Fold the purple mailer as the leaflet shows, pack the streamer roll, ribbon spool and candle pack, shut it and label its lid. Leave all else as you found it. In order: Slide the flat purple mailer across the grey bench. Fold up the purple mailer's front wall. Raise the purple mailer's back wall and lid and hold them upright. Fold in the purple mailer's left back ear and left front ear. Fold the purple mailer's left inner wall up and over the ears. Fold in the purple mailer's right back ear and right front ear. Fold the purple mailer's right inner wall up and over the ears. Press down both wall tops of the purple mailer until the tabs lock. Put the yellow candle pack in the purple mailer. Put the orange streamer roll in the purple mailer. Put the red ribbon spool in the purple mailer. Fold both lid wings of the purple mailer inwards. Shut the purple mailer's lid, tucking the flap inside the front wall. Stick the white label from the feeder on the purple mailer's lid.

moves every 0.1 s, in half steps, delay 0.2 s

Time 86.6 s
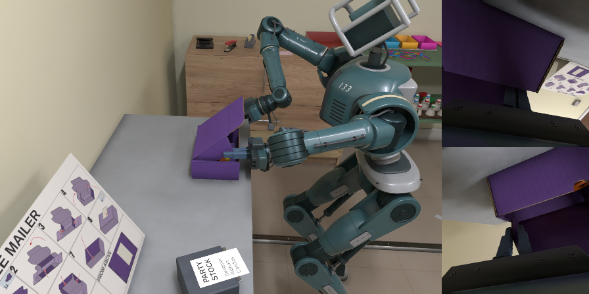C533 R506662546412547504490491401021e548595605 L505664494400502494506510401002e543621437

R527484500
R564464500500498500540
R552462519503480497540e539466553
R509476547508456492540e583472628
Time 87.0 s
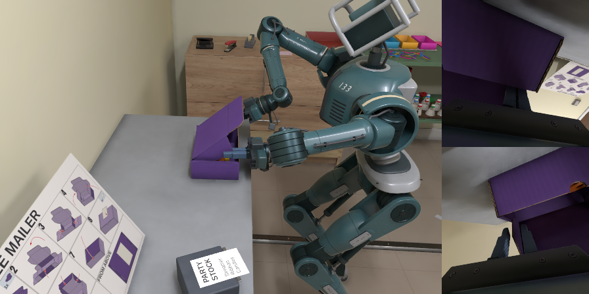C533 R508661546412548504490491401024e548595606 L504664494400502494506509401002e543621437

R485484561510442489540e618490663
R485486557510440489540e630514651
R487486548508444492540e617530616
R490490535505456495540
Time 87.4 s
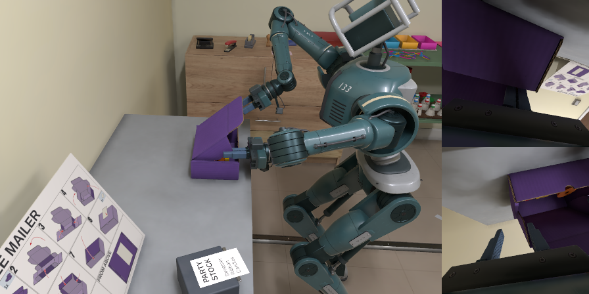C533 R513655554416552483517495402055e565590628 L504664494400502494506509401002e543621436

R493492522505468497537
R494494518505472497500e537484510
R494494518505474495500e531492511
R494494520505476495500e526506516
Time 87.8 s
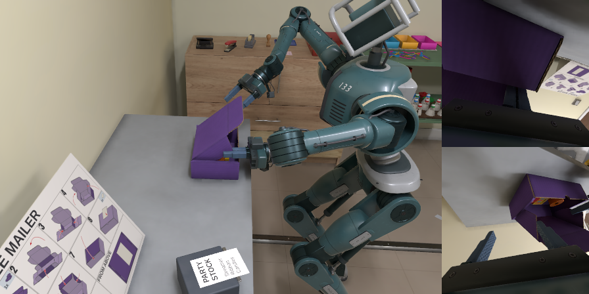C533 R511653562429557459549499413091e584593645 L504664494400502494506509401002e543621437

R495492515505476497500e517508510
R494488512507476496500e510504506
R496484507507474494500
R497484505507474494500
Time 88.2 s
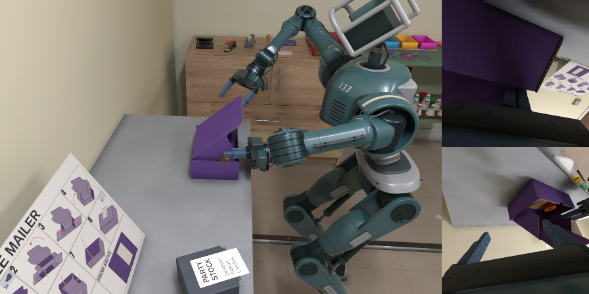C533 R510651567439561449564500424110e590593648 L504664494400502494506509401002e543621437

R497486505507474494500
R496480501511472493500e480526503
R492454485522464489500e456492477
R492430465531456483500
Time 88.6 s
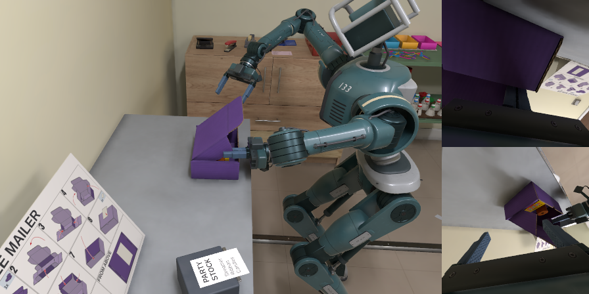C533 R508648568452566442578501437110e589597649 L504664494400502494506509401002e543621437

R490428441535456482500
R489442427536460486500
R484470413530466489500
R480494404523472493500e429468387
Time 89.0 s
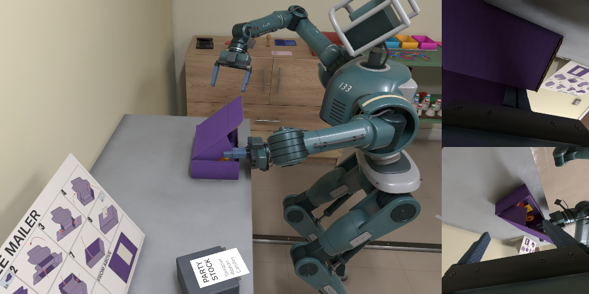C533 R506635561478582447593501463110e576590638 L504664494400502494506509401002e543621437

R477508401520476497500e437480387
R479514402518478498500e443492388
R487526409517480492500e449506389
R497540418517484486500
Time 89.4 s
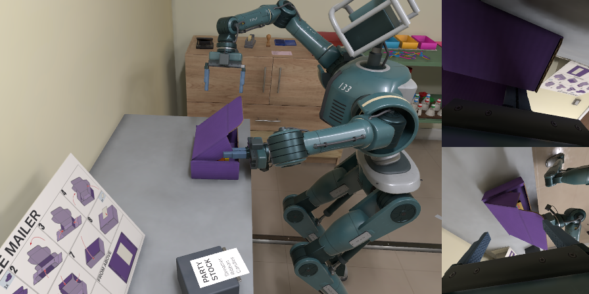C533 R502631541494592461599500485110e559582614 L504664494400502494506509401002e543621437

R519558442517490477500
R533570464516496472500
R527572473513498468500
R511566475510500471500
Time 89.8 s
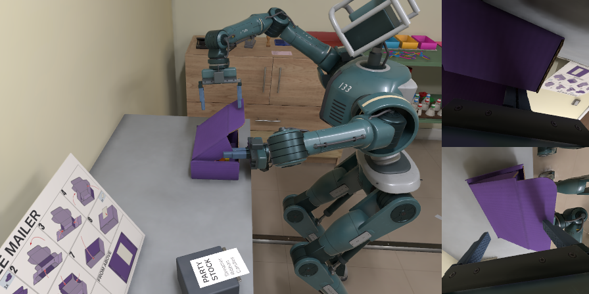C533 R502639523509596474599490497110e549586591 L504664494400502494506510401002e543622436

R498550484506502488500
R489534496501502506500
R482526502500502510500
R480526501500504508496
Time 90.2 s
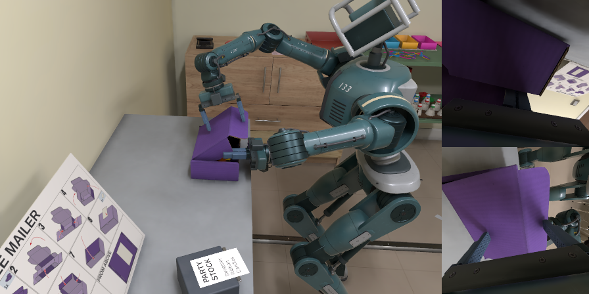C533 R505652519529594482595470498110e544596580 L504664493400500494506511401002e543622436

R478524501
R480524503499502502488
R482520502500502502500
R486518503500500502489
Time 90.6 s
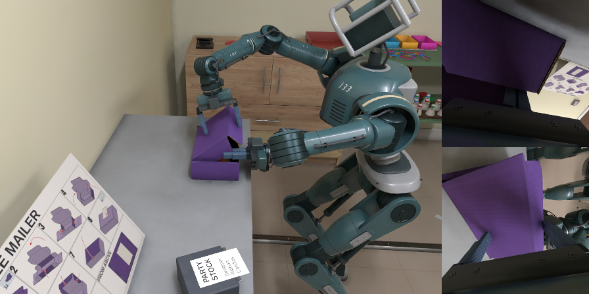C533 R502655519524595482597475497106e543597579 L504664494400502494506510401002e543622436

R488518503
R490514502499502496500
hold
hold
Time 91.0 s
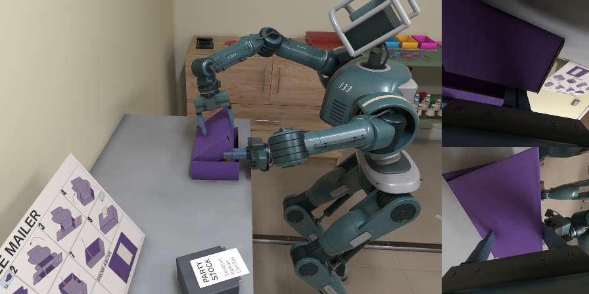C533 R499656519522596482597477497088e543599577 L505664494400502494507510401002e543622436

hold
L501498504499502502513
hold
L500498502
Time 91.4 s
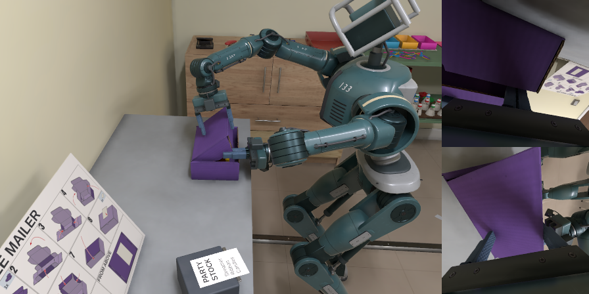C533 R499656519523596482597476497088e543599577 L504664494400502493507510401002e543622436

hold
L504500501
L527500502e501522496
L552500504e507552486
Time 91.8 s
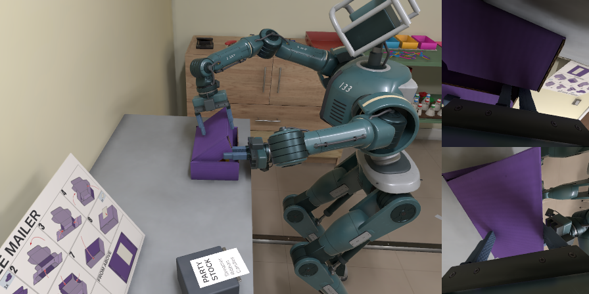C533 R499656519523596482597476497088e543600577 L505664494400501494506509401015e543621436

L561504504e524600464
L544498479e548598433
L519492442e567552410
R500518502501500506500 L494492413494498499500e589512387
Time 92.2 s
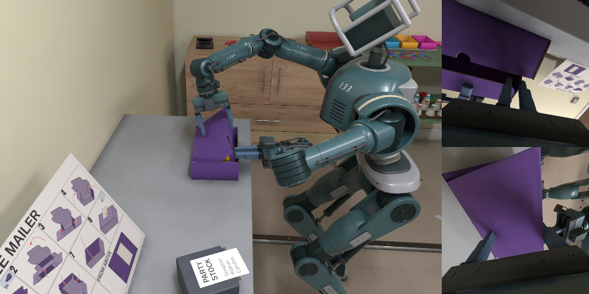C533 R498657519523596482597476497088e543599577 L515664495400502495506509401015e545633433

R504526499500498518500 L475498395487498497511e608484380
R508530500499498523500 L470504382475498491500
R509528502501498522500e512472526 L473506375464498488500
R507530504501500522500e513470520 L486508378453496484500
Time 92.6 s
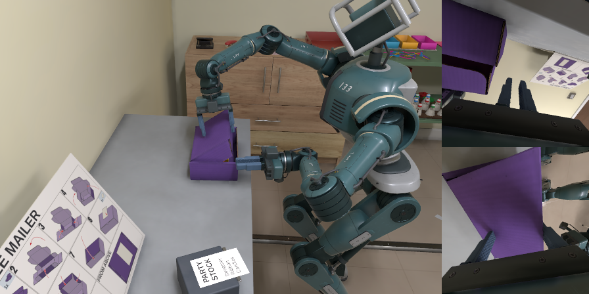C533 R499659518513598482599486498088e544597579 L513662475400503493507502400020e564638410

R507532504500500527500 L502508385446494480500
R507534504500500527500 L512508394442494479500
R505532505500500527508 L516506400442494479500
R510524506500500508500 L516506402442494479500
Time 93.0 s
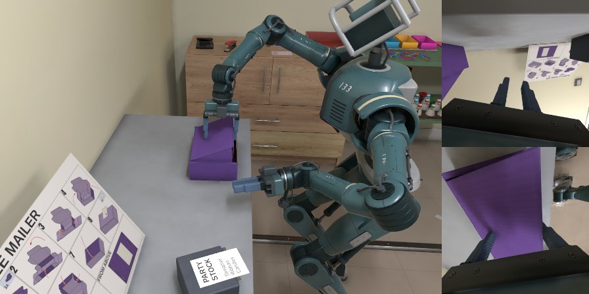C533 R500664518492598483600508498088e547589584 L512664448402512487508465407026e591628393

R514512505499500486514 L519506403442494479500
R513506503500500473500 L517506406440494479500
R511504504499500471500 L517506406440494479500e571498504
R511506504499500471500 L519506403442494479500e565502507
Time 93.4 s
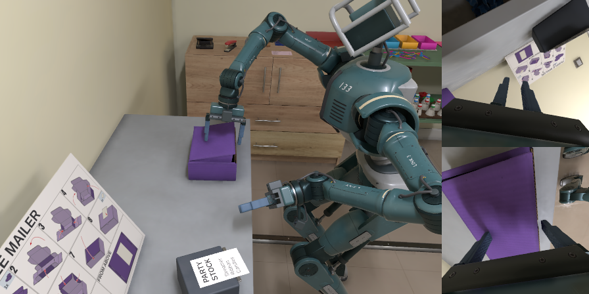C533 R502666518489598483599511498104e548587585 L515665427405519476502427432026e614626390

R509506502500500473500 L519506403442494479500e555494506
R504508501499502480500 L519504403440496479500e539488507
R502512501499502488500 L517506406442496479500e532488507
R503512503500500492500 L514504435459496485500
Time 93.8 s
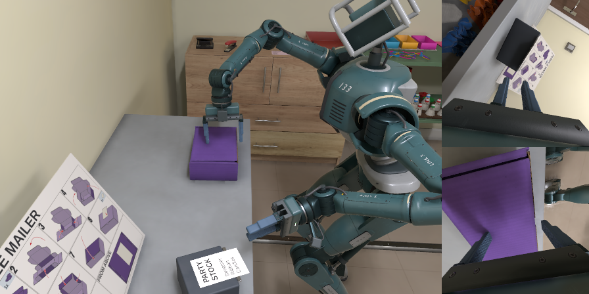C533 R504666518507598483600492498104e545593584 L519666406409520464491405471026e628626391

L506502474483498496500
L499500496
hold
hold
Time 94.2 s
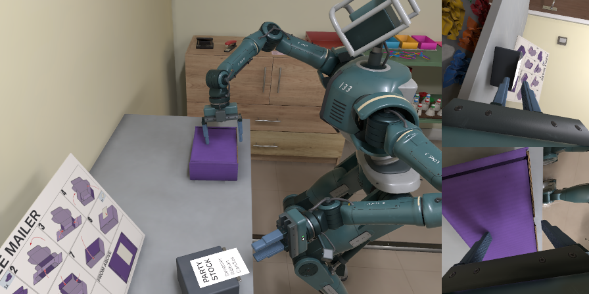C533 R503667518510598483599490498104e544595583 L522667394411517457483402495026e633624392

hold
hold
L496502501
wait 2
R497474513500500498460 L477506491500498500500
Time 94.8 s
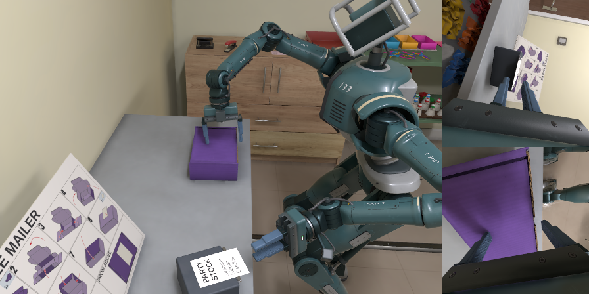C533 R503667518510598483599490498104e544595583 L521667395411517457484401494026e633624392

R488442529500500500460 L454510480
R470446556499500506460 L454506480500498500500
R459476579498500511460 L467502483500498500474
R453492591499500513460e511492557 L482500492
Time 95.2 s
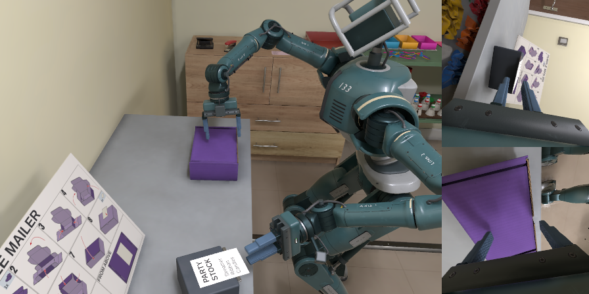C533 R502661521509598483599490498093e545592585 L516668392412517457484402494026e627625391

R454496587501500512460e511494549 L493500497
R473498551500500508460
R491500516500500502460
R500500500502500500460
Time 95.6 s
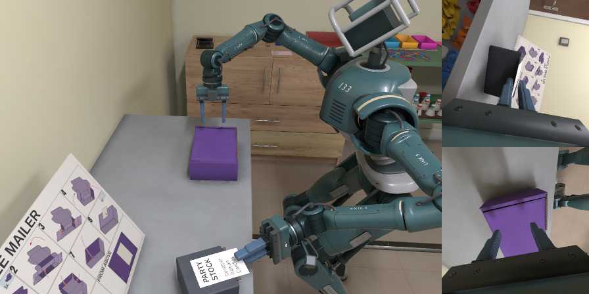C533 R493657539501598482600499499057e548591597 L511668390412517456484401494008e623625390

R500500498500500500461
hold
hold
hold
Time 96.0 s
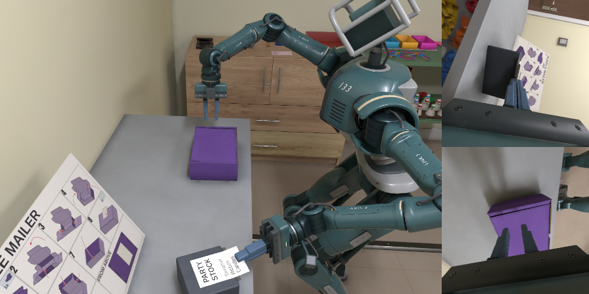C533 R492657541500598482600500499021e548591599 L511667390412516456485401494000e623625390

hold
R500502498
hold
hold
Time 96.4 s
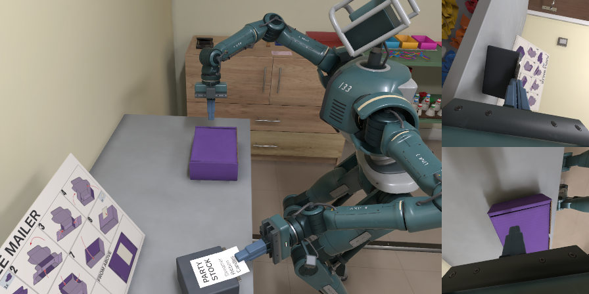C533 R492657541500598482600500499000e548591599 L511667390412516456485401494000e623625390

hold
L502486501
L503464503
L505448511
L506446525
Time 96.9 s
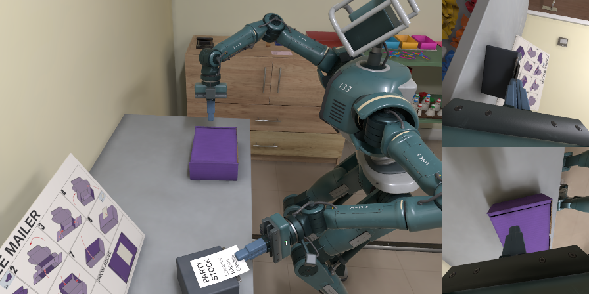C533 R492657541500598482600500499000e548591599 L511665390412517456484401494000e624625390

L498456554500504498500
L487470585500506500500
L477486606500508500500
L473498615500508500500
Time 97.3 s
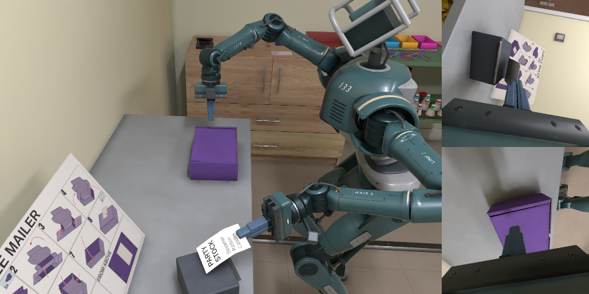C533 R492657541500598482600500499000e548591599 L512655399411518458483402494000e627624391

L470500618500510500500
L470498618500510500500
L470500618500510500500e381506518
L472500617500510500500
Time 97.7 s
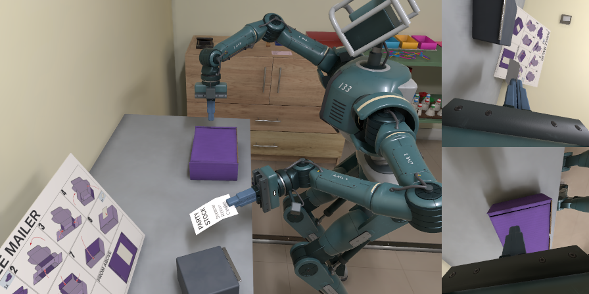C533 R492657541500598482600500499000e548591598 L506654425408518464483402495000e608626390

L473498615500510502500
L479500614500510500500
L486502614500510500500e393506562
L491500613500510500500
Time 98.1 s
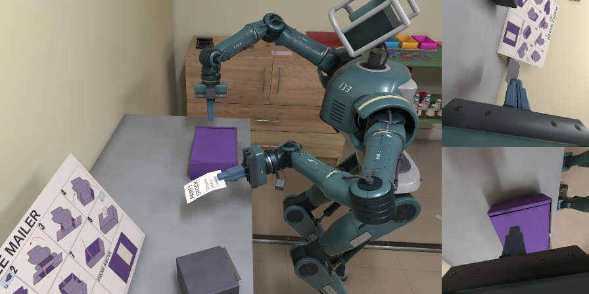C533 R492657541500598482600500499000e548591598 L500654450406517471483402497000e582627396

L499500609500508500500
L507502607502510500500
L510502604502510500500e431510582
L513502602500510500500
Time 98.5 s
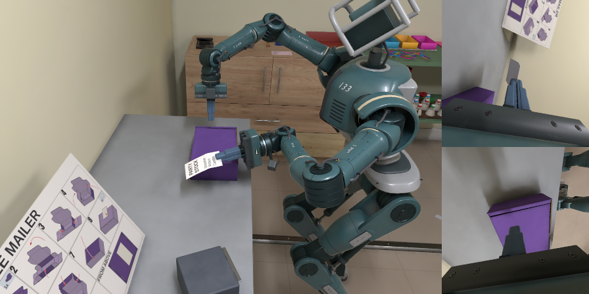C533 R492657541500598482600500499000e548591598 L499654475404518477482402498000e560630411

L514500604500510500500
L514502604500508500500
L514502604500508500500e459512596
L515502601500510500500e468508594
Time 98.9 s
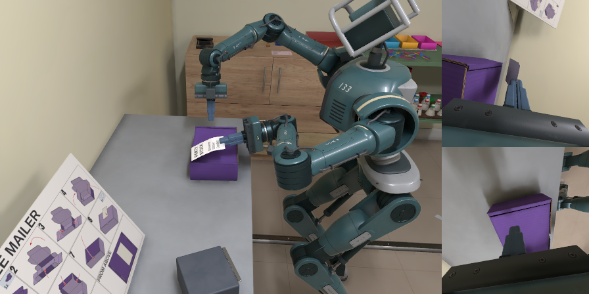C533 R492657541500598482600500499000e548591598 L502654498403518484482402499000e546633430

L514506595500510500500e477510587
L511516584500508500500
L510530551
L508542517
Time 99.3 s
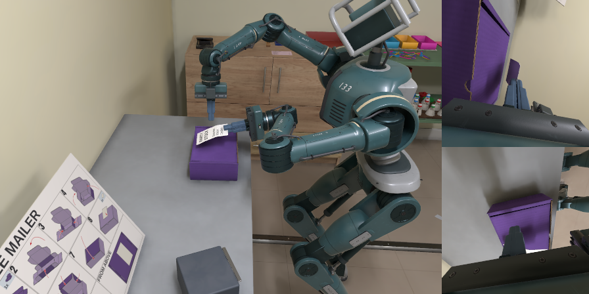C533 R492657541500598482600500499000e548591598 L505655519402518490482402500000e539636451

L508544500
L508538498500502500500
L506522499
L502508500
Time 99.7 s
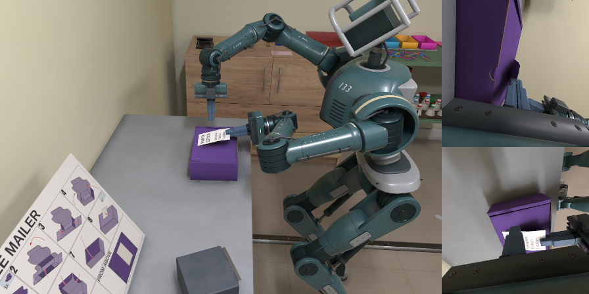C533 R492657541500598482600500499000e548591598 L507664524402518491482402500000e539641457

hold
hold
R482514459500500502500 L502500500
R465528420501500504500
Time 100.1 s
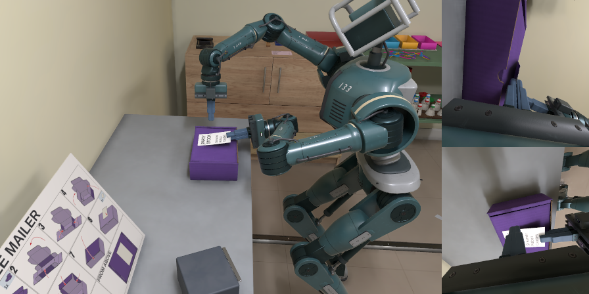C533 R492657541500598482600500499000e548591599 L508666524402518492482402500000e539643457

R464538414 L502500500
R472540435500502502500
R486542464499502502500
R493538489499500502500 L500500500500500500510
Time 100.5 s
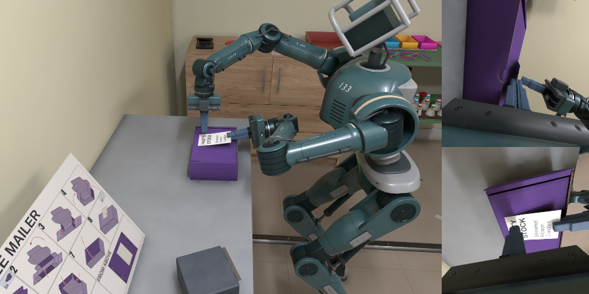C533 R485664525498599483600502498000e543599582 L508665524402518492482402500000e539643457

R498524500
hold
L500502500
L500502502e502510500
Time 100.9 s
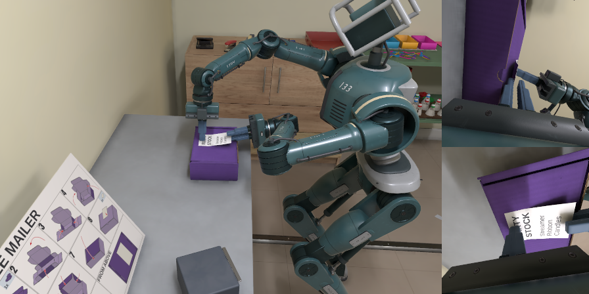C533 R484668524497598482600503498000e542601581 L509665524402518492482402500010e539643457

L515502501e524572490
L529500499500500502500e544612486
L534498496499500504500e550606493
L542498496499500504500e553596500
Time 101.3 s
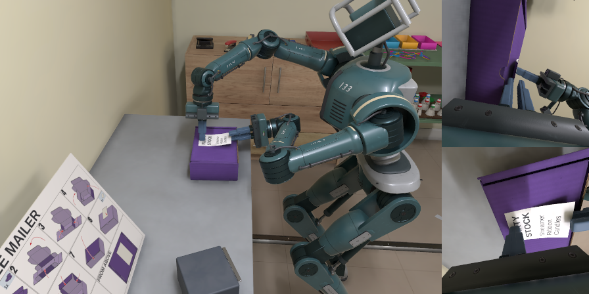C533 R484668524497598482600503498000e542601581 L511666524402518492482402500010e541649457

L553498498499502506500e561592506
L539516499502508508500e562576485
L510540500502518510500e559554453
L485546499502516508500e542528449
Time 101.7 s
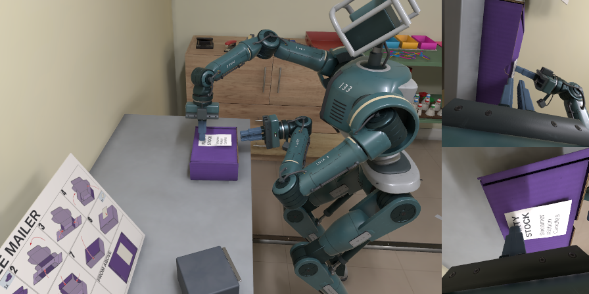C533 R484668524497598482600503498000e542601581 L521665524401514494486401500010e553671456

L473538500e518508471
R516516500 L477522499500502500500
R541516501 L489510498
R562516502e513468528
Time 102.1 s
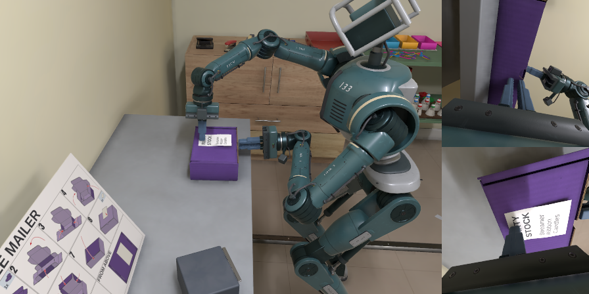C533 R484668524496598482600503498000e542601581 L518673523400510502490400500010e562679449

R568516501
R572516500 L492502500
R572518500
R570516500
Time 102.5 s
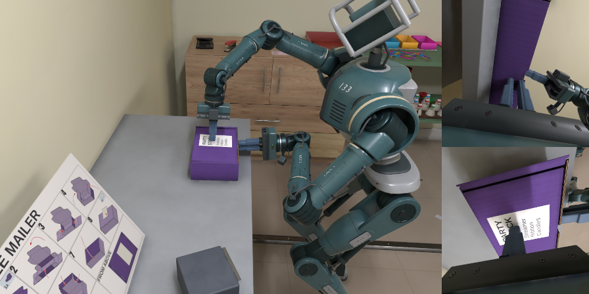C533 R495668524495598482600505498000e545594586 L518674523400510502490400500010e562679448

R570516500503500493540
R553488506503500493540
R526450513501500496540 L494500499500500500540
R498428533500500498540 L516496490500508500540
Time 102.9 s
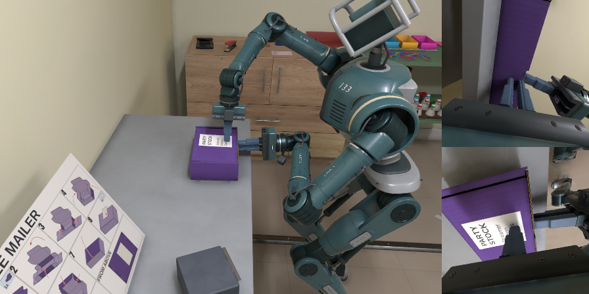C533 R508669524496598483600504498003e548589591 L518674523400510502490400500010e562679448

R489436558500500498540e523476546 L544490477502520500540
R484448572500500498540e525482554 L553488465504526499537
R483452578500500500535e525488556 L548486458502524500500
R482454580e525492554 L532490468500516500500
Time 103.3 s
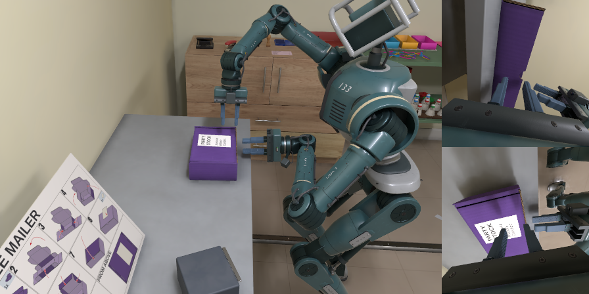C533 R508655533497598482600503498039e553583598 L523673520401510512490400500036e564678442

R481456578
R486470557
hold
L500500498
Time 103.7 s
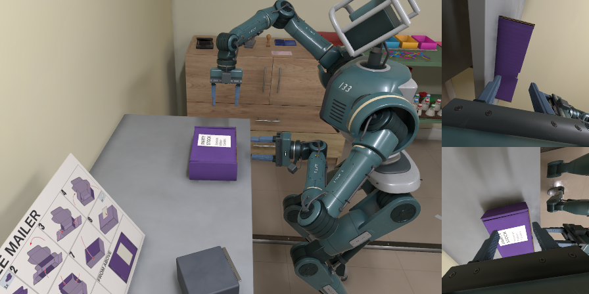C533 R504645551497598482600503498070e559581612 L529671515403510522490400501060e568673429

R500500498
hold
hold
hold
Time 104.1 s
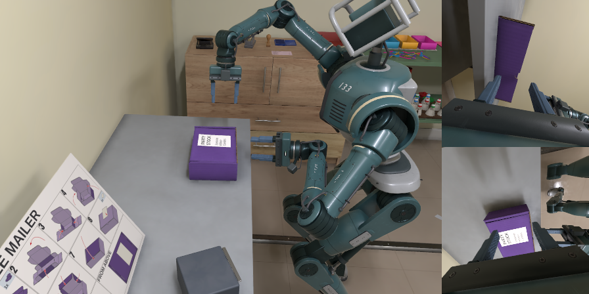C533 R504645551497598483600503498070e559581612 L529671514403509521490400500060e568673429

hold
hold
hold
hold
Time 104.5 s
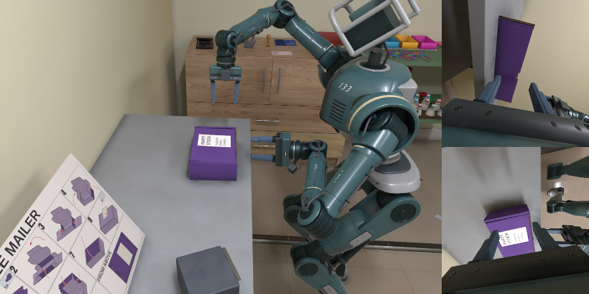C533 R504645551497598483600503498070e559581612 L529671514403510521490400501060e568673429

hold
hold
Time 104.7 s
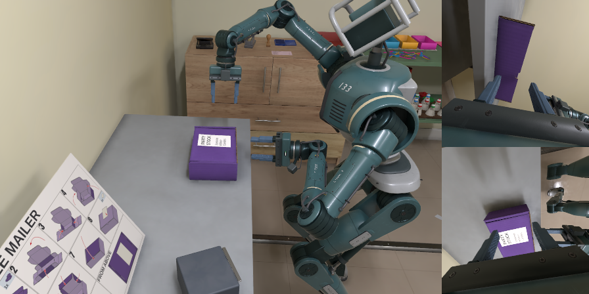C533 R504645551497598483600503498070e559581612 L529671514403510521490400500060e568673429

hold
hold
hold
hold
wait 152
done
